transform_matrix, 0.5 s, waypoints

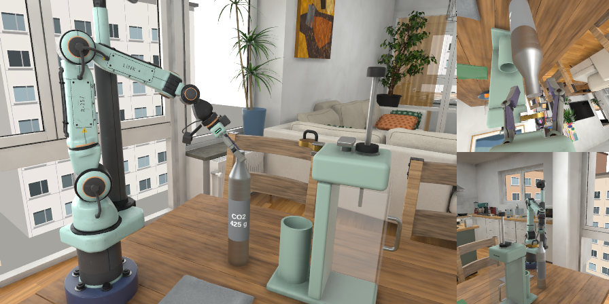R 235 277 322, 54 34 -77, -54 84 0, 49. Camera 606 -471 551, -46 85 -26, 88 48 1
matrix: -0.646 -0.542 0.537 0.235 -0.420 0.840 0.343 0.277 -0.637 -0.004 -0.771 0.322; gripper: 0.049

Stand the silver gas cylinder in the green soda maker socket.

matrix: -0.646 -0.542 0.538 0.237 -0.419 0.840 0.343 0.278 -0.638 -0.004 -0.770 0.321; gripper: 0.011
